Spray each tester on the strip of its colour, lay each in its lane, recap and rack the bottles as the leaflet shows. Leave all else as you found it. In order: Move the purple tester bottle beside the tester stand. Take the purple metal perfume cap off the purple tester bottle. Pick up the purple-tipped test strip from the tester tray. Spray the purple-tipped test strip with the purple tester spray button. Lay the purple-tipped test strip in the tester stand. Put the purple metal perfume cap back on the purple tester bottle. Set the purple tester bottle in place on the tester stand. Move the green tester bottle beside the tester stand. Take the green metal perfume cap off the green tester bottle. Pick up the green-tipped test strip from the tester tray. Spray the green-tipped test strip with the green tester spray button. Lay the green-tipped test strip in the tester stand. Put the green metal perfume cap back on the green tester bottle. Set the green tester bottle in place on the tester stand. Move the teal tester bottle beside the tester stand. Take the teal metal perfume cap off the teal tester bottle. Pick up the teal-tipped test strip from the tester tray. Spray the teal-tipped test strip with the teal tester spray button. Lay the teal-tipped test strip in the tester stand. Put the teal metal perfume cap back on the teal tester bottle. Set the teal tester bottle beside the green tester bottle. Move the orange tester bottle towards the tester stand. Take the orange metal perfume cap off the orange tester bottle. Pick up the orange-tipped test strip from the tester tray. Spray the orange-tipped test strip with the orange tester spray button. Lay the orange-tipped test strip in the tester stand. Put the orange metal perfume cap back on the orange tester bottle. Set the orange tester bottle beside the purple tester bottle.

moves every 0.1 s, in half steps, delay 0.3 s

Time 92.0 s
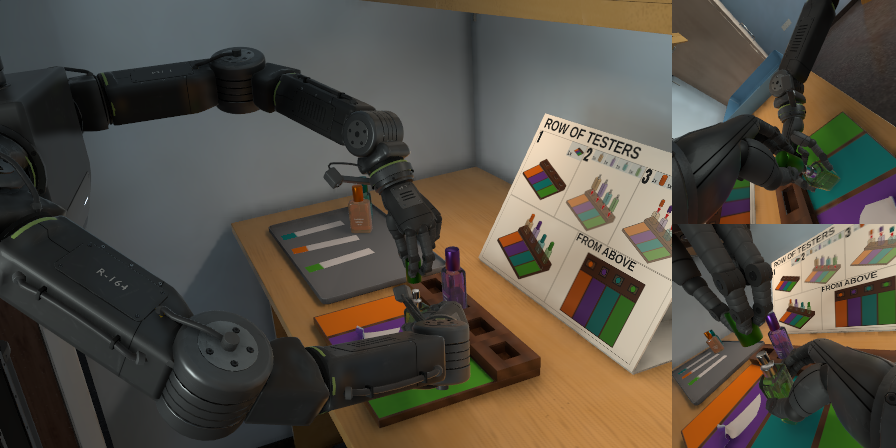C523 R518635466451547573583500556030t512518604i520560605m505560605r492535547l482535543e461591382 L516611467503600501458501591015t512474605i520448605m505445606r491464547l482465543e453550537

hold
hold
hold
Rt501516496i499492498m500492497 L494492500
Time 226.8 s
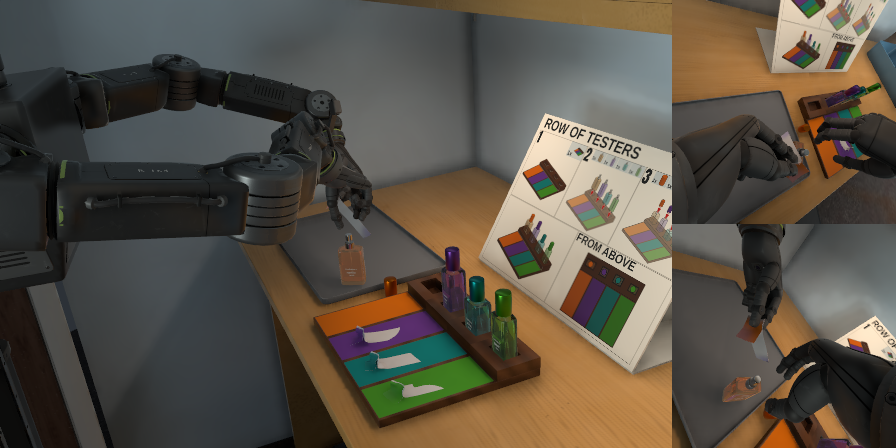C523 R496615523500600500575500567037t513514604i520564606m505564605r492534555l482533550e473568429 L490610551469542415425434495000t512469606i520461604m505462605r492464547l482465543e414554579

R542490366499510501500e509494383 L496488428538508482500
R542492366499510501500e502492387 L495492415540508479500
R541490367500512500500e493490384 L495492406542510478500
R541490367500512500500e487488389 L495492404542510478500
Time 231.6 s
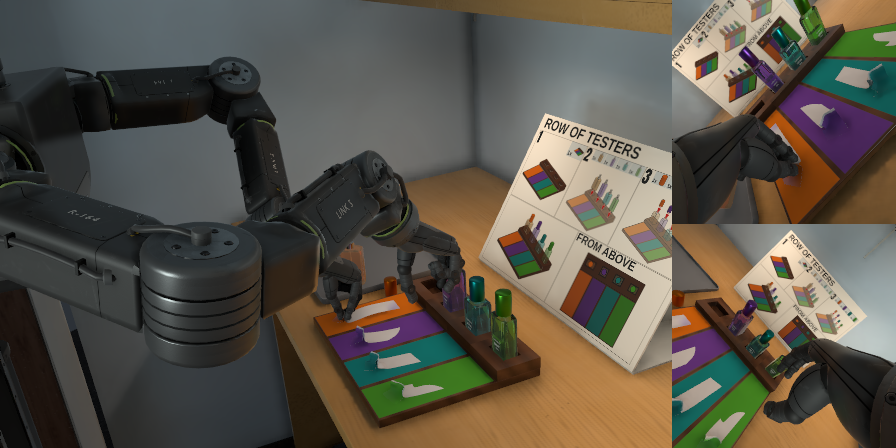C523 R520611448500600500587500549039t513513604i520565606m505565605r492534555l482533550e467562368 L489645495499600500402500480000t513468605i521458605m506458605r492465549l482466544e447557550

L492498500r500500502l500500501
L492498500l500500501
L492500500
L492500500l501500502
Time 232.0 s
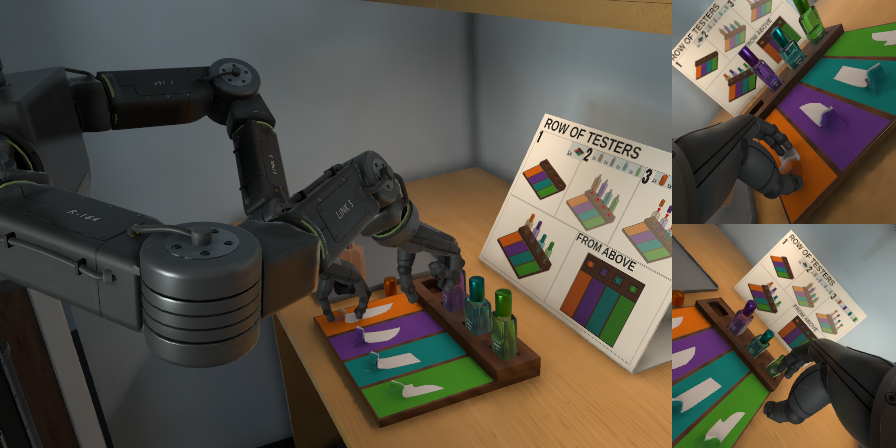C523 R520611448500600500587500549039t513513604i520565606m505565605r492534555l482533550e467562368 L488645495500600500402500480037t512486605i521437606m506436605r492466554l482467547e446558550

L492496500
L493490498
L494476500
L494462500
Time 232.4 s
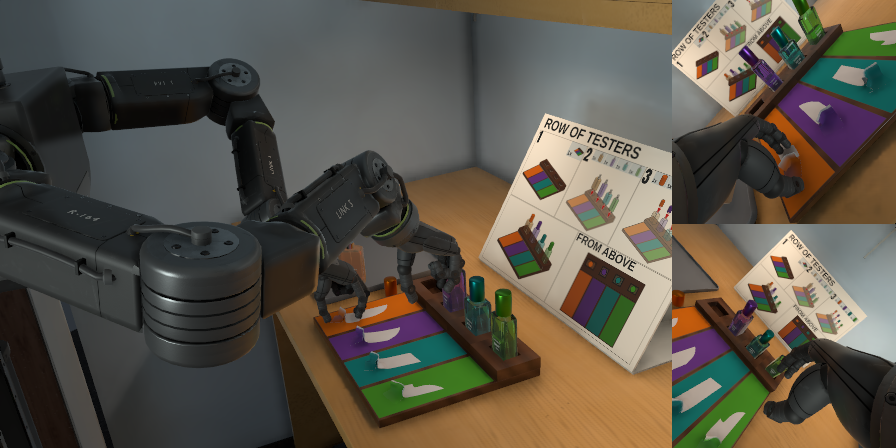C523 R520611448500600500587500549039t513513604i520565606m505565605r492534555l482533550e467562368 L487645495500600500402500480039t512486605i520435605m505435605r492466555l482467549e446558550

L497448500
L497440500e495460513
L497446500e497462508
L499458501e498468507
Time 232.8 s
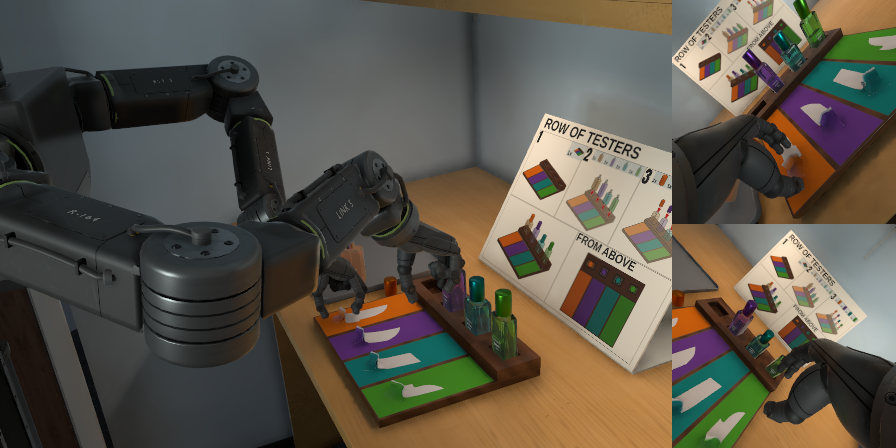C523 R520611448500600500587500549039t513513604i520565606m505565605r492534555l482533550e467562368 L486641495500600500402500480039t512486605i520435605m505435605r492466555l482467550e446555552

L497472500
R499498501
hold
hold
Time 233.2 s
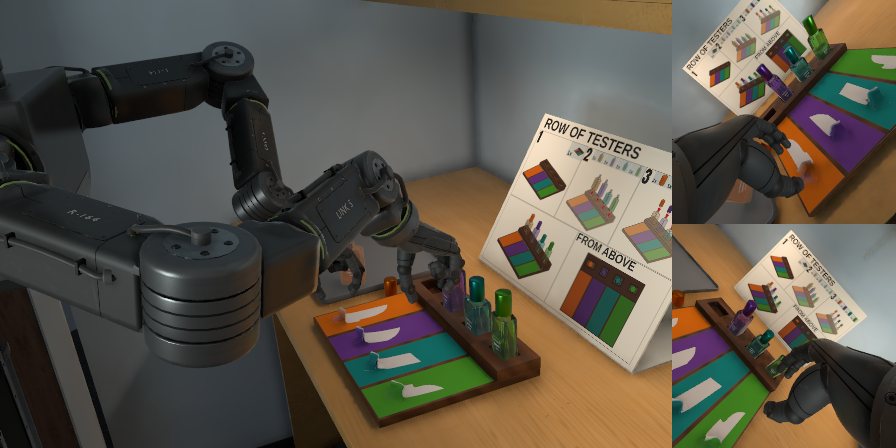C523 R520611448500600500587500549039t513513604i520565606m505565605r492534555l482533550e467562368 L486632495500600500402500480039t512486605i520435605m505435605r492466555l482467550e445549553

hold
R495502510500498500500 L495496510
R492506524500494500500 L493492522
R491512549500488500500 L487486548500498500500
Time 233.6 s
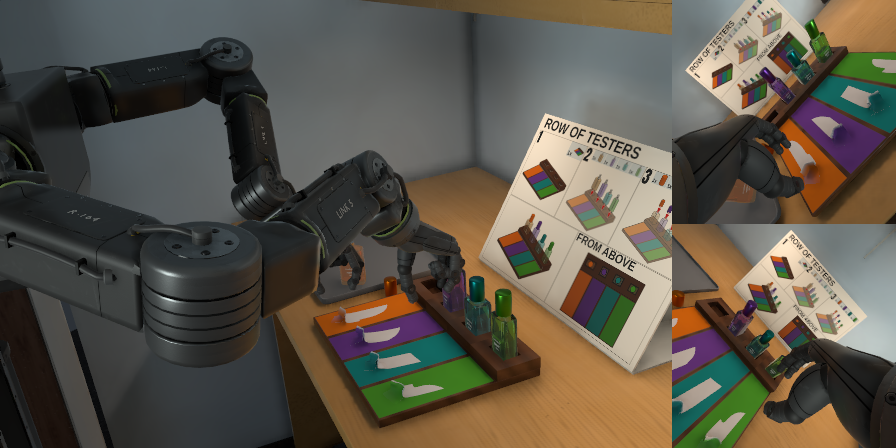C523 R521611448500600500587500549039t513513604i520565606m505565605r492534555l482533550e467562368 L486631495500600500402500480039t512486605i520435605m505435605r492466555l482467550e445549553

R486518573500482500500 L480480573500496500500e455478555
R482526598500478500500 L473472598500494500500e432474577
R480530614499476499500 L470466612499494499500e407486591
R478532624499476499500 L467462620500494500500e390496593
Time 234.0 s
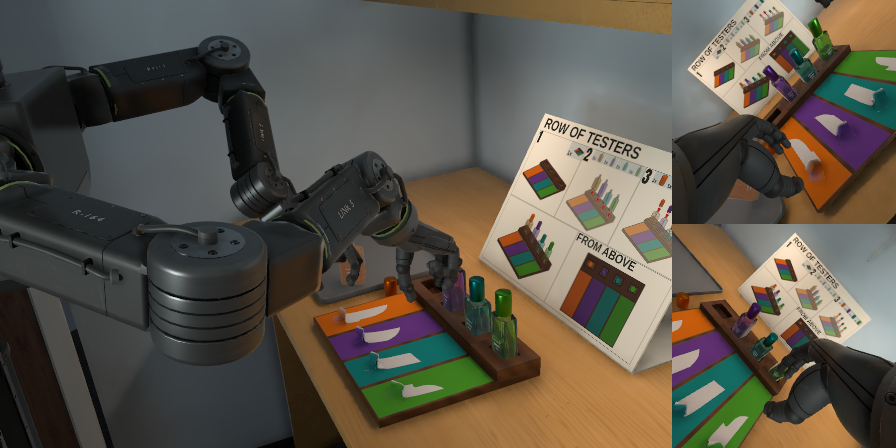C523 R520612453500600500585500552039t513513604i520565606m505565605r492534555l482533550e469563373 L485630499500600500402500480039t512486605i520435605m505435605r492466555l482467550e441547559

R478534626501476499500 L465462622500494500500e375506591
R476534628501476499500 L467462623e367508580
R477534625501476499500 L465464622501494501500e364512568
R477534625501476499500 L465464622501494501500e366512553
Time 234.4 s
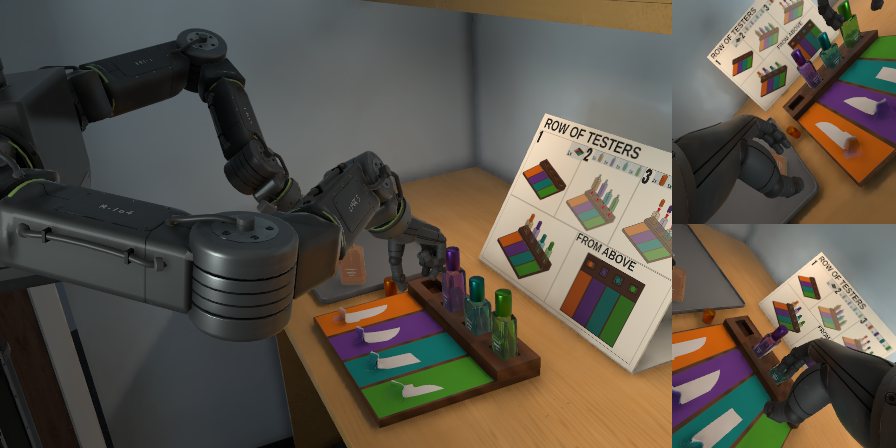C523 R517618472500600499577501564039t513513604i520565606m505565605r492534555l482533550e474567388 L480624518500600500403500476039t512486605i520435605m505435605r492466555l482467550e423545574

R478534624501476499500 L465462622501494501500
R480534622501476499500 L467462623501494499500
R480534619501476499500 L467462623501494499500
R483532603501478499500 L465462622500494500500
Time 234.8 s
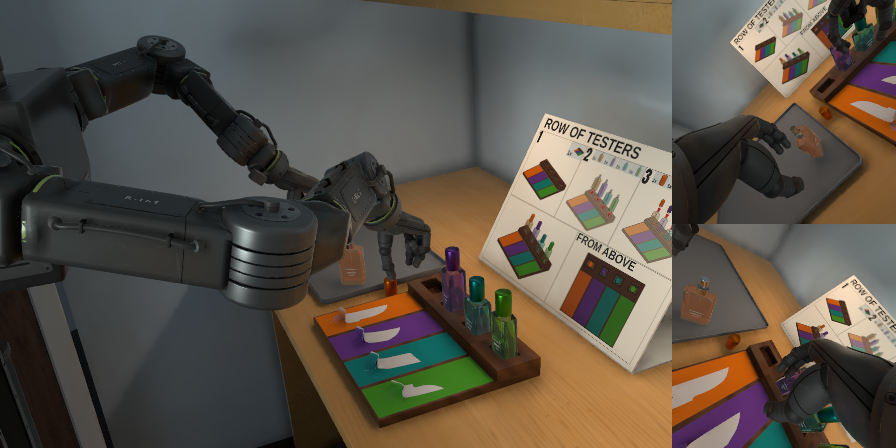C523 R513624494500600500567501574039t513513604i520565606m505565605r492534555l482533550e476570407 L475618539500600500404500473039t512486605i520435605m505435605r492466555l482467550e399547585

R484534583501480499500 L466462619501494501500
R489532553501486499500 L469464608
R493528531 L474468592500494500500
R497520511501496499500 L480476570
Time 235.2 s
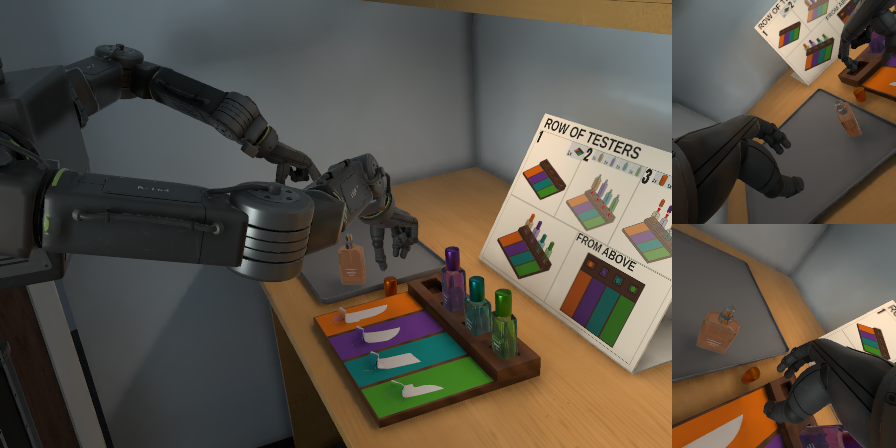C523 R510630514499600499556501583039t513513604i520565606m505565605r492534555l482533550e472573426 L469612561500600499405500470039t512486605i520435605m505435605r492466555l482467550e379549587

L485484546
L492490524503498500500
hold
hold
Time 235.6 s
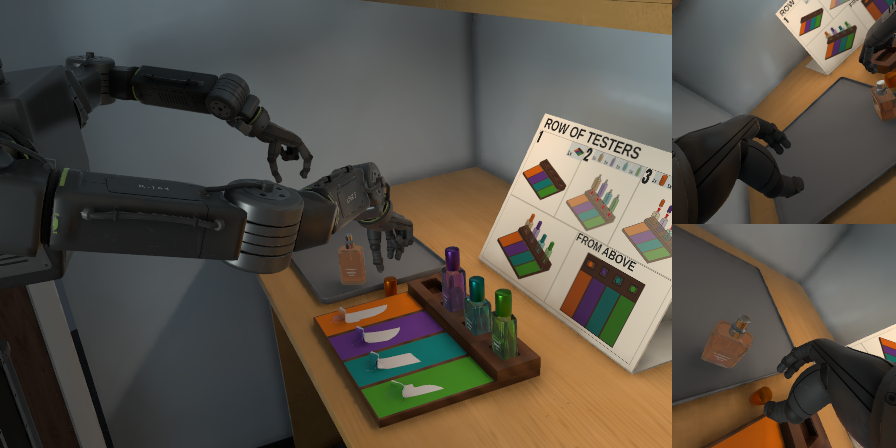C523 R509635519500600500552500586039t513513604i520565606m505565605r492534555l482533550e469575432 L465607576500600499405500468039t512486605i520435605m505435605r492466555l482467550e370551586

hold
hold
hold
hold
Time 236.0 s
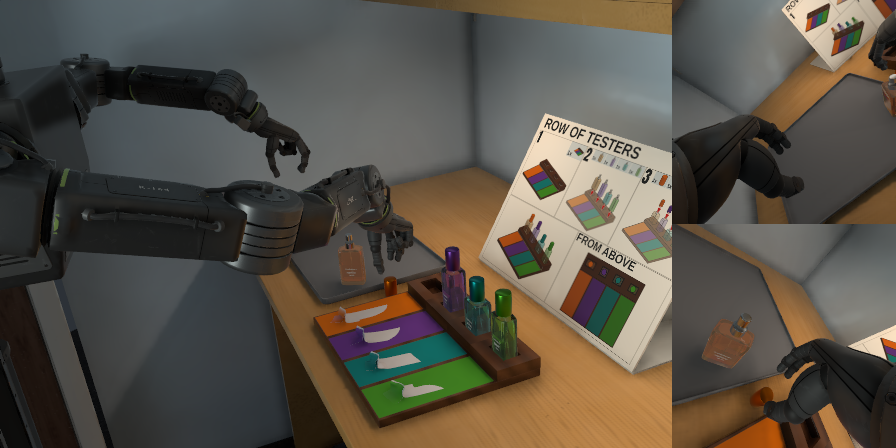C523 R510635519500600500552500586039t513513604i520565606m505565605r492534555l482533550e469575431 L465606579500600500406500467039t512486605i520435605m505435605r492466555l482467550e369551586

hold
hold
R499498496 L499498496
hold
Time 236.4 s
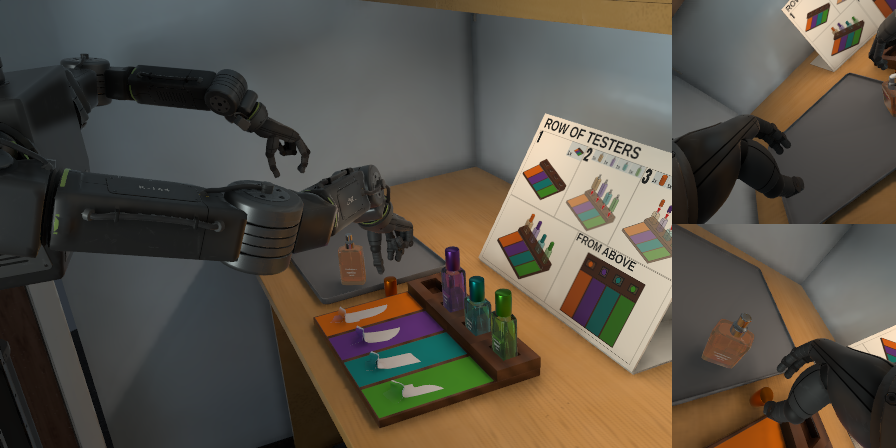C523 R510635519500600500552500586039t513513604i520565606m505565605r492534555l482533550e469575431 L465606579500600500406500467039t512486605i520435605m505435605r492466555l482467550e369551586

hold
R499496496
hold
hold
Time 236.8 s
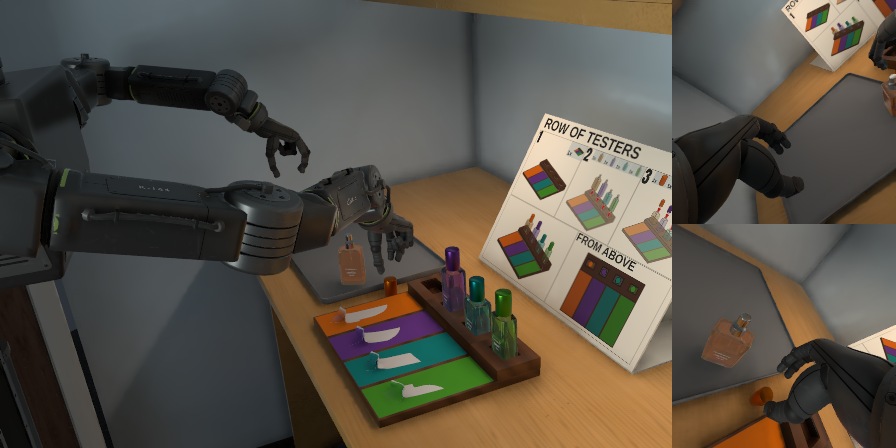C523 R510635519500600500552500586039t513513604i520565606m505565605r492534555l482533550e469575431 L465606578500600500406500467039t512486605i520435605m505435605r492466555l482467550e369551586

R497498497
R497504497
R499512496
R499528493
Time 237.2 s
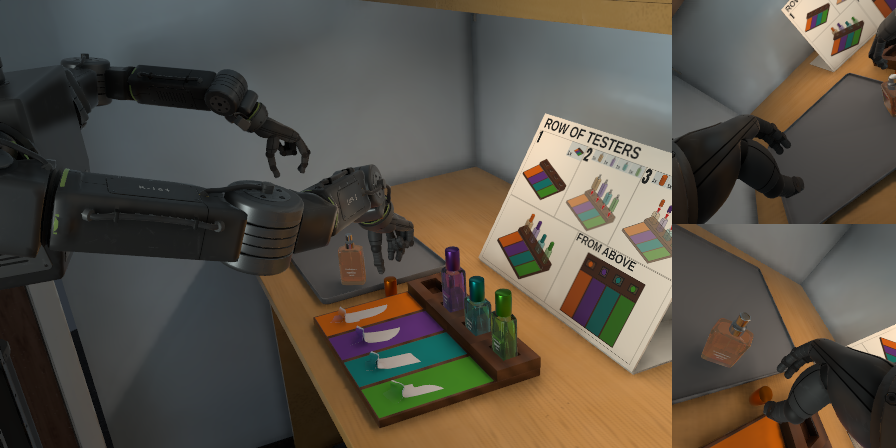C523 R510635519500600500552500586039t513513604i520565606m505565605r492534555l482533550e470575431 L465606578500600500406500467039t512486605i520435605m505435605r492466555l482467550e369551586

R499544493
R499550496
R497542497
R496530498t500505500i499494500m500495500
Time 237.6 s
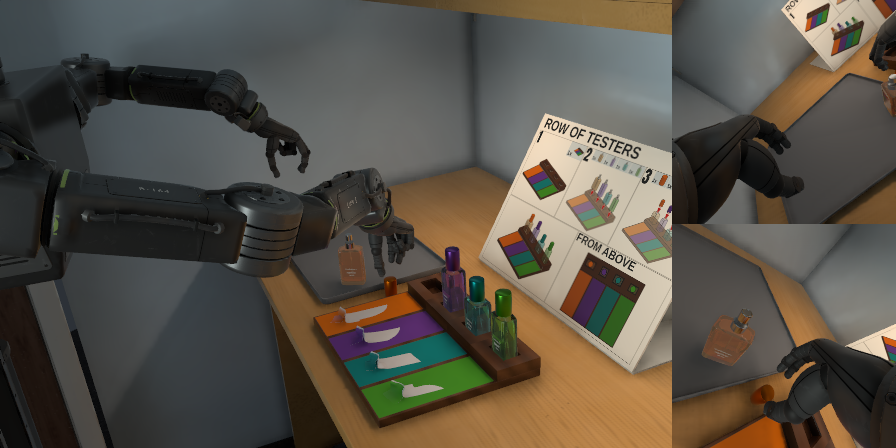C523 R510638519500600500552500586039t513513604i520565606m505565605r492534555l482533550e468577432 L465606578500600500406500467039t512486605i520435605m505435605r492466555l482467550e369551586

R497516497
Rt500505500i500494500m500495500
Rt500504500i500494500m500495500
Rt500504500i500494500m500495500
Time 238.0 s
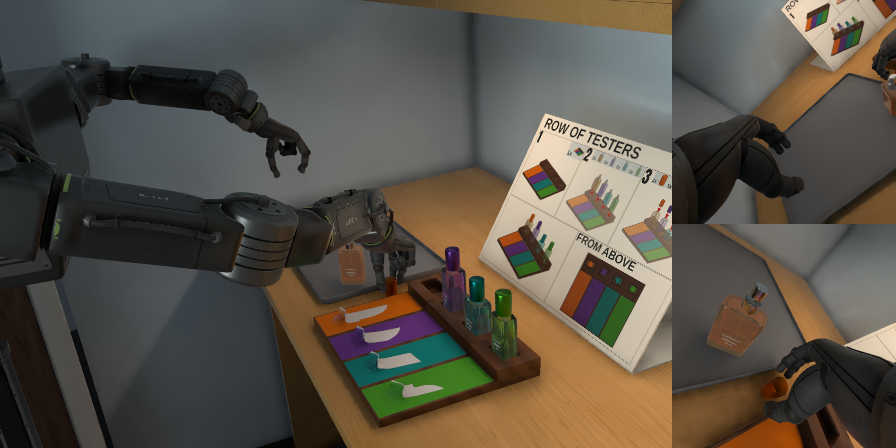C523 R510645519500600500552500586034t513515604i520562606m505563605r492534555l482533550e466580434 L465606578500600500406500467039t512486605i520435605m505435605r492466555l482467550e369551586

Rt500504500i500494500m500495500
Rt500504500i500494500m500495500
Rt499504500i500493500m500495500
Rt500499500i500498499m500495500
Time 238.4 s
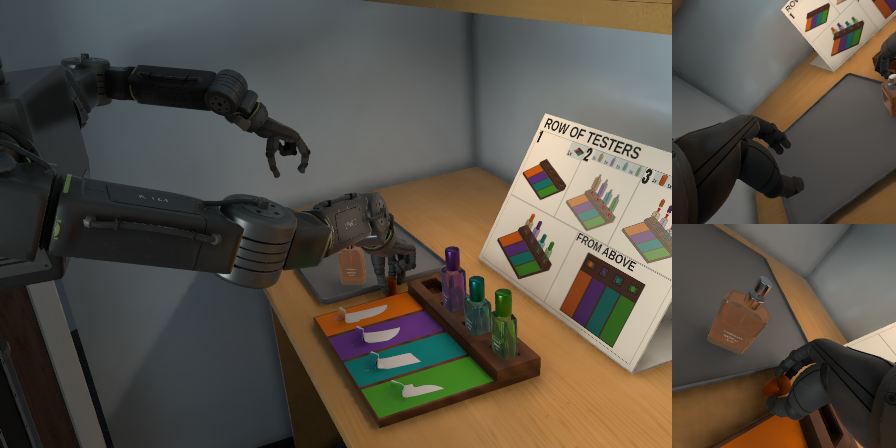C523 R510645519500600500552500586023t513520604i520554606m505556605r492534555l482533550e466581434 L465606578500600500406500467039t512486605i520435605m505435605r492466555l482467550e369551586

Rt500502500i500496499m500499500
R499492499t501509498i499495498m500498499
R497480497t502515496i499493498m500497498r500500497l500500498
R497470497t502518495i498491497m499494497l501500498
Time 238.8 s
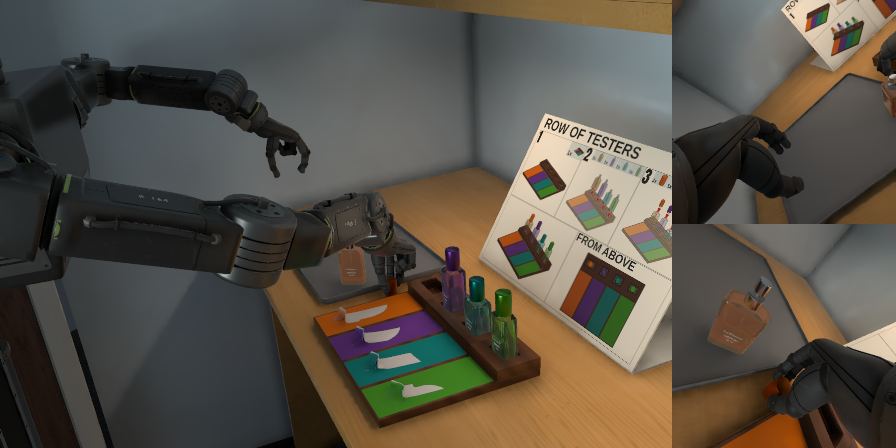C523 R510645519500600500552500586019t512520605i520551606m505551606r492534555l482533550e466581434 L465606578500600500406500467039t512486605i520435605m505435605r492466555l482467550e369551586

R497464497e515480489
R499468496i498490497m500493497r500500498l501501498
Rr500500498
Rr500500498l500500498
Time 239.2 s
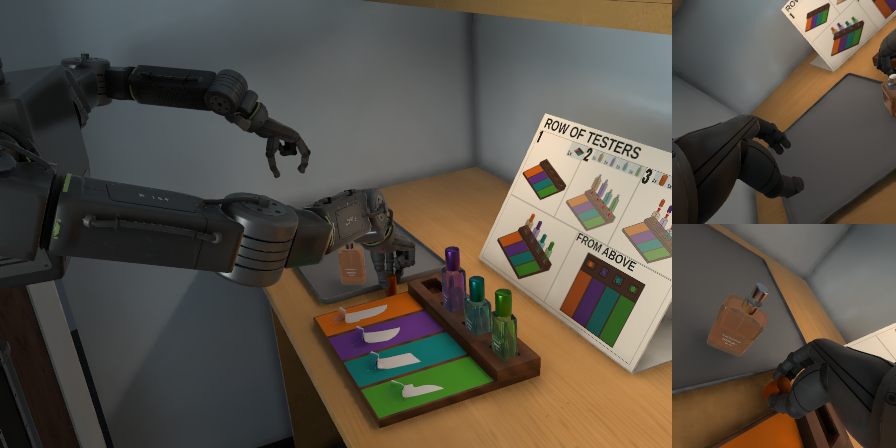C523 R510642519500600500552500586016t512523604i521550606m505552605r492534553l482533548e468579432 L465606578500600500406500467039t512486605i520435605m505435605r492466555l482467550e369551586

R499496499
Rr500500498l500500498
hold
R497496497
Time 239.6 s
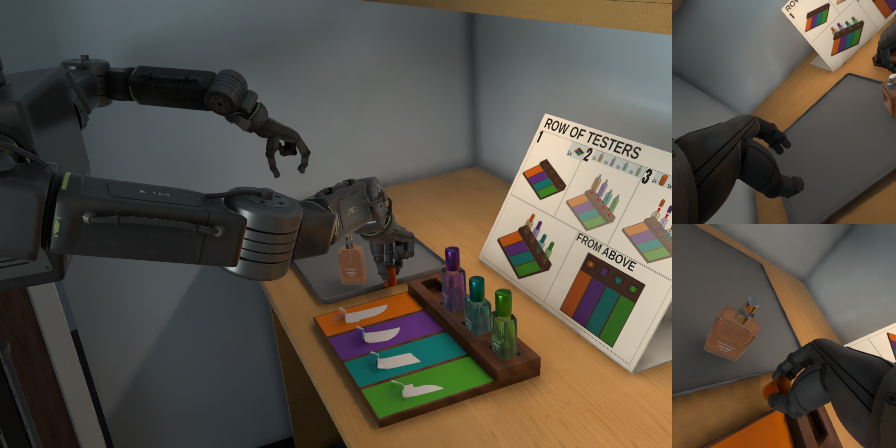C523 R510639518500600500552500586015t512523604i521550606m506551605r492534551l482533546e469577431 L465606578500600500406500467039t512486605i520435605m505435605r492466555l482467550e369552586

R497484497r500501498l500501499
R497468497
R499436499
R497410497
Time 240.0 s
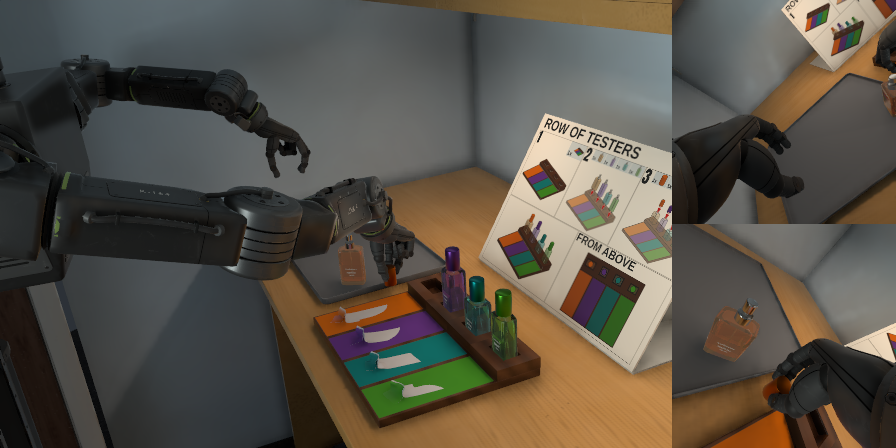C523 R510639519500600500552500586015t512523604i521550606m506551605r492534549l482534544e469577431 L465606578500600500406500467039t512486605i520435605m505435605r492466555l482467550e369552586

R491394502
R484398509e516450496
R465426527501500501500t503516495r500501499l500501499e507460513
R446454545504500502500
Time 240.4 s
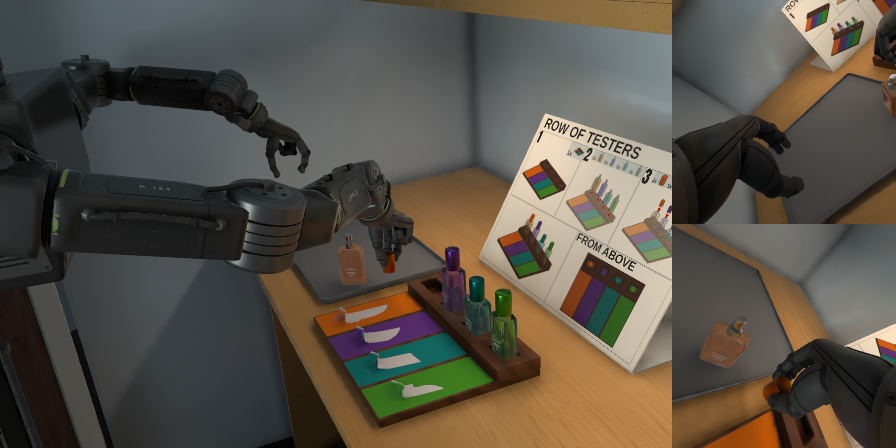C523 R510628519500600500552500586015t512523604i521550606m506551605r492535548l482535543e472571429 L465606578500600500406500467039t512486605i520435605m505435605r492466555l482467550e369552586

R430482557
R427496559504500502500
R437504550
R455504534
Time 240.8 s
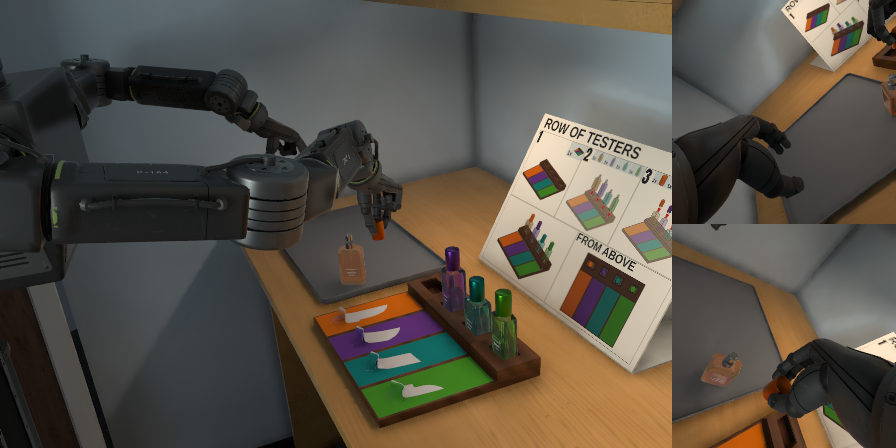C523 R504616524500600501552499586015t513523604i521550606m506551605r492536547l482535543e472566431 L465606578500600500406500467039t512486605i520435605m505435605r492466555l482467550e369552586

R474502516
hold
hold
Rt503516496i497489496
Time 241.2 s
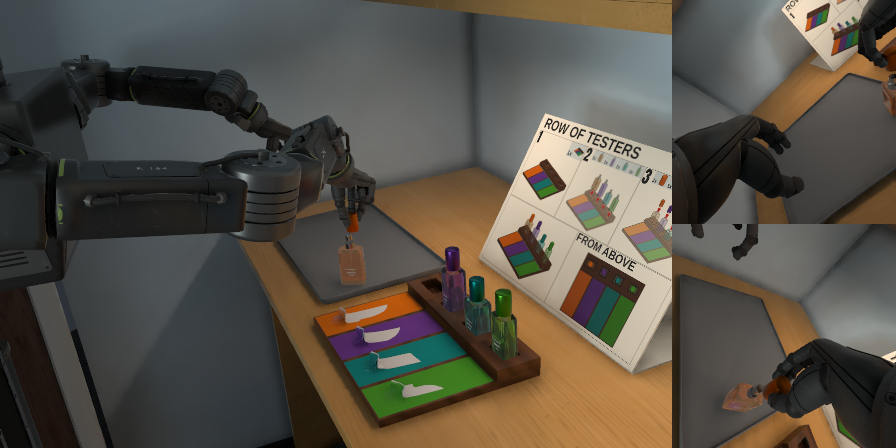C523 R494617532499600502552498585015t513523604i521550606m506551605r492536547l482536542e470567437 L465606578500600500406500467039t512486605i520435605m505435605r492466555l482467550e369551586

hold
hold
hold
hold
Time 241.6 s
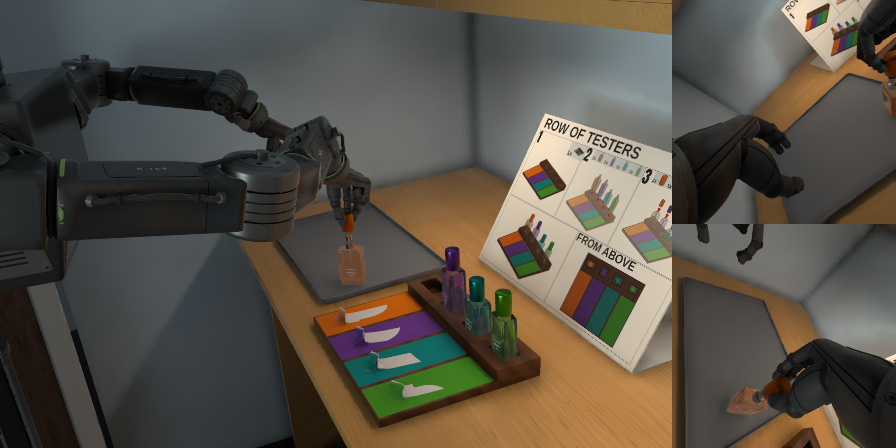C523 R493617533499600502552498586015t513523604i521550606m506551605r492536547l482536542e470568437 L465606578500600500406500467039t512486605i520435605m505435605r492466555l482467550e369551586

hold
R499504499501500501500
R499512499503500503500
R499522499
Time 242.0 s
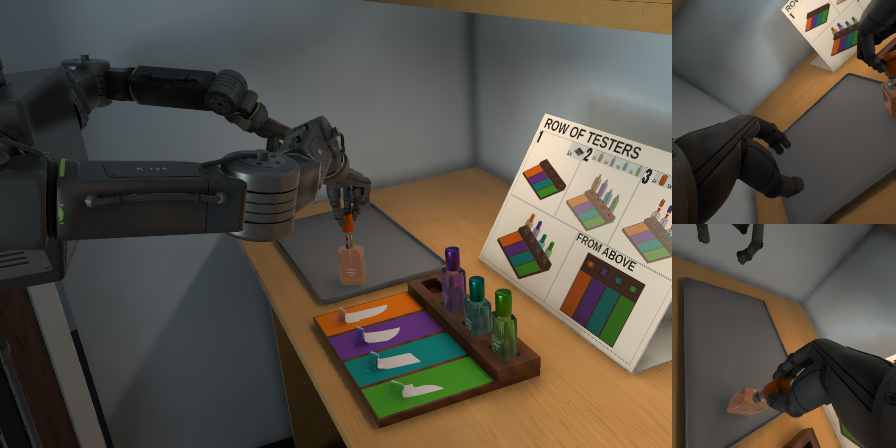C523 R493617533499600503552498586016t514522605i520550606m506551605r492536547l482536542e470568437 L465606578500600500406500467039t512486605i520435605m505435605r492466555l482467550e369552586

R499528499
R499530499
R497530497
R497524497
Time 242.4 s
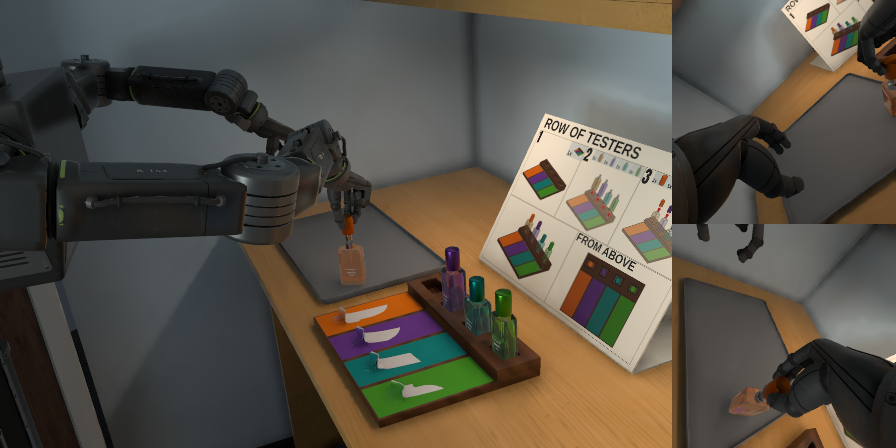C523 R493620533498600504552498586016t514522605i520550606m506551605r492536547l482536542e469570437 L465606578500600500406500467039t512486605i520435605m505435605r492466555l482467550e369552586

R497518497
R497512497
Rt502516495m499495498
hold
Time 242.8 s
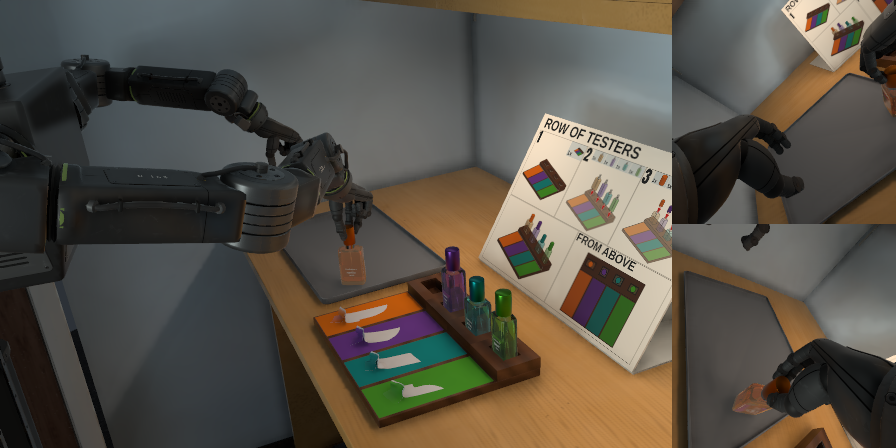C523 R493625533498600504552498586016t514522605i520550606m506551605r492536547l482536542e468572438 L465606578500600500406500467039t512486605i520435605m505435605r492466555l482467550e369552586

hold
R499498499t501508498i499495498m500497499
Rt500499500i500499500m501500500
Rt500499500i500501500m501501500
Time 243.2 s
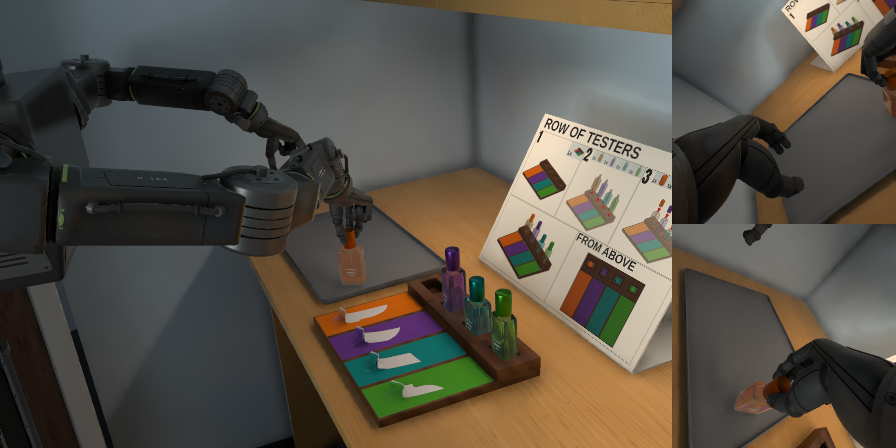C523 R493626533498600504552498586015t514523604i520550606m505551605r492536547l482536542e468573438 L465606578500600500406500467039t512486605i520435605m505435605r492466555l482467550e369551586

R499496496t500499500i500502500m500502500
R499486496t500499500i500502500m500502500
R499476496t500498500i500503500m500503500
R499466499t500493500i499511499m500509500r500500502l500499503
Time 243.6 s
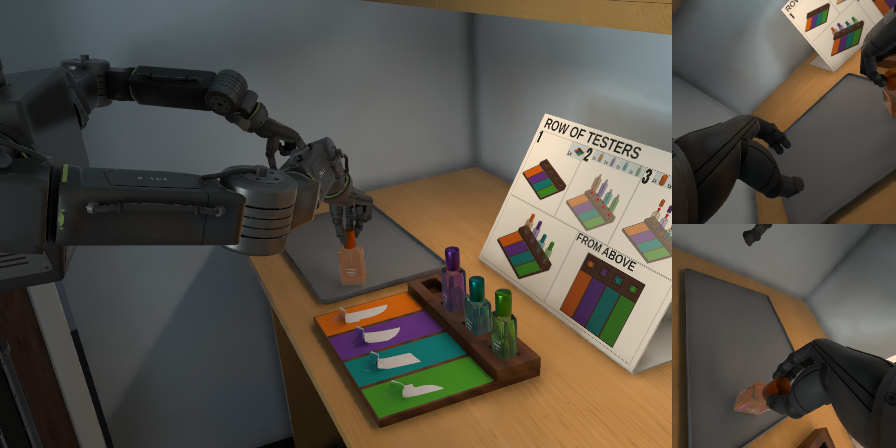C523 R493626533498600504552498586019t513521605i521551606m506552605r492536547l482536542e468572438 L465606578500600500406500467039t512486605i520435605m505435605r492466555l482467550e369552586

R500462503t500494500i499510499r500499503
R508468514t500498500i500507499r500498506l501498505
R513480523i500502500r500500504l500499502
R515496525r500500502l501498503
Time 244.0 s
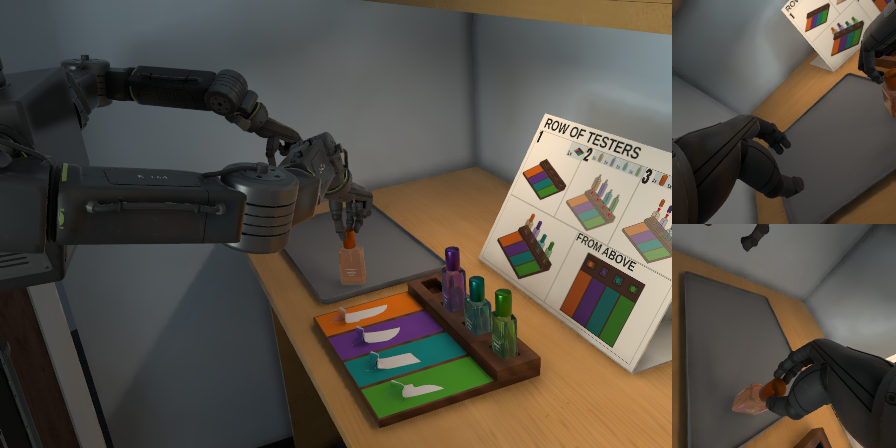C523 R494622533498600504552498585030t513517605i520559606m506559605r492536548l481535544e469570437 L465606578500600500406500467039t512486605i520435605m505435605r492466555l482467550e369552586

R509510519i500499500r500500502
R505526509l501499502e485506519
R501534501e487512512 L499498496
R500530497t499501500r500500502e490510507
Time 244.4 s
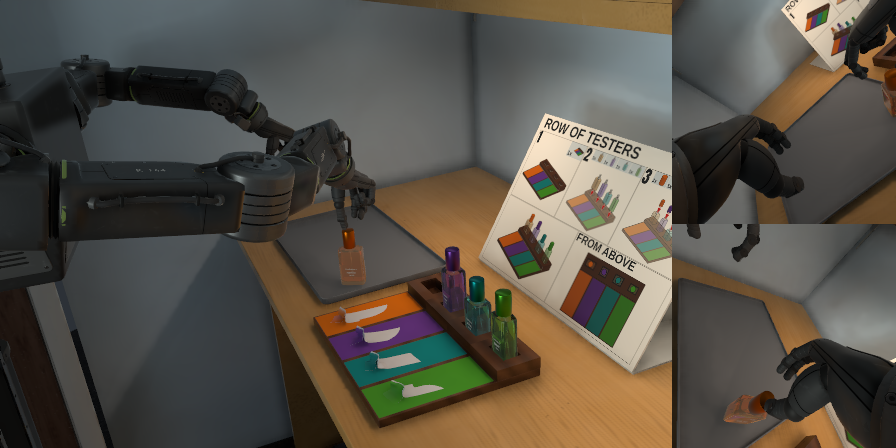C523 R496619537498600503552498586034t513516605i520563605m505562605r492535552l482533548e467569443 L465606578500600500406500467039t512486605i520435605m505435605r492466555l482467550e369552586

Rl500501501
R501528499
R503524500t500498501
R501508499
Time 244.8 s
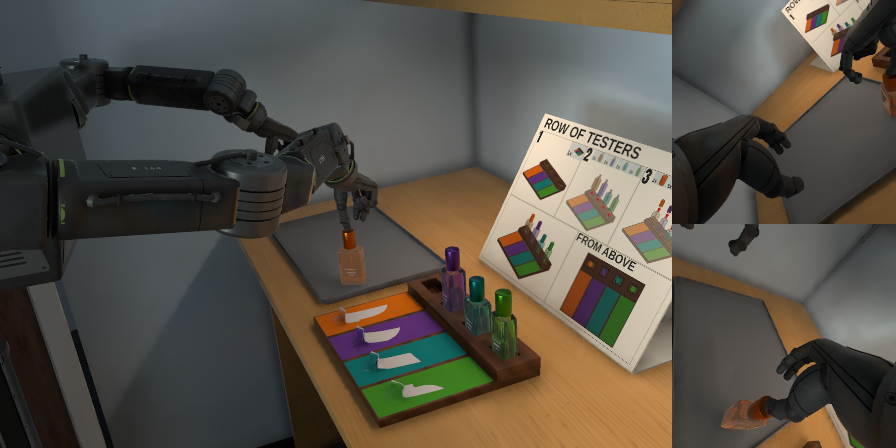C523 R496621538497600504552498586032t513518604i520562605m505562605r492534555l483532549e465569445 L464606578500600501406500467039t512486605i520435605m505435605r492466555l482467550e370551586

R502492496
R495484486
R487482474t500499501
R479492468
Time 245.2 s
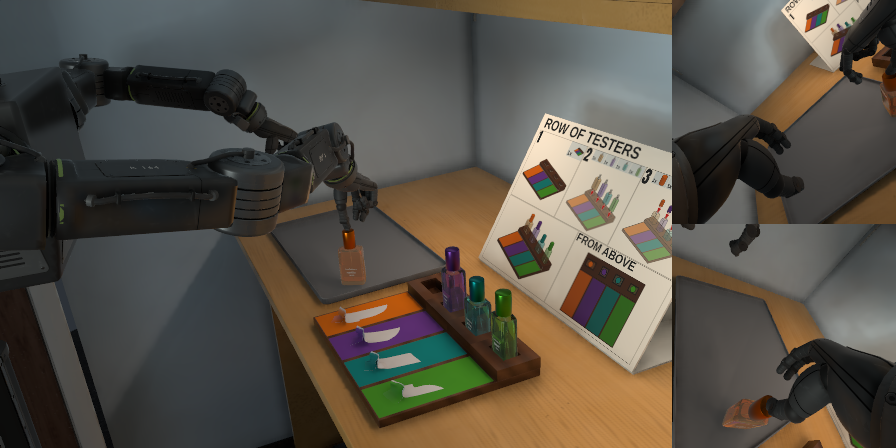C523 R496621538497600502552499586033t512517604i520562605m505562605r492534556l482533550e466569445 L464606578500600500406500467039t512486605i520435605m505435605r492466555l482467550e370551586

R480510469t500501500
R487528480
R493538490t500505499i500497500m500497500
R497534497t500506500i500495500m500495500
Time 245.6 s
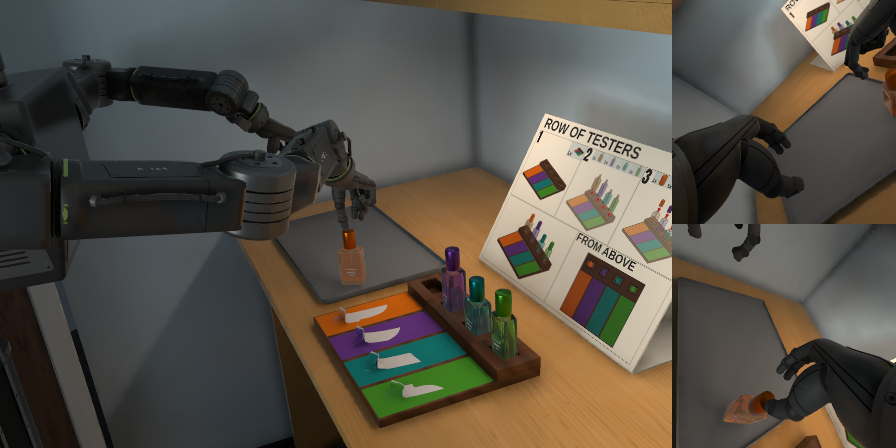C523 R494619535498600504552498585034t512515605i520562605m505562605r492534556l482533550e469569438 L465606578500600500406500467039t512486605i520435605m505435605r492466555l482467550e369552586

R497522497i500495500
R497510497t500504500i500495500m500495500
Rt500505500i500495500m500495500
Rt500505500i500495500m500495500
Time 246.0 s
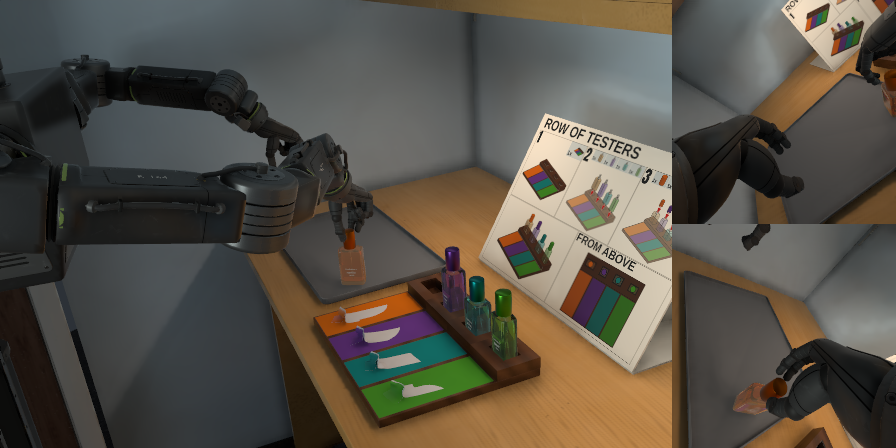C523 R493625533498600504552498586026t512520605i520558605m505559605r492534556l482533550e468572438 L465606578500600500406500467039t512486605i520435605m505435605r492466555l482467550e369551586

Rt500499500i500495500m500495500
Rt500504498i499498499m500499499
Rt501511496i499497498m500497498r500500498l500500498
R499494496t502518495i499495498m499496498
